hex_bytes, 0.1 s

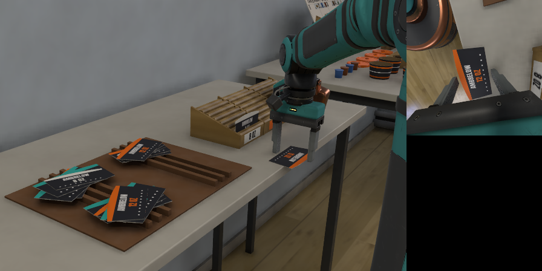R 217 422 1057, 0 100 0, -83 0 56, 75. Camera 430, 1 34 94, 100 -2 0

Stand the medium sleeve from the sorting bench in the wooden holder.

7FC7F67E477F800800463
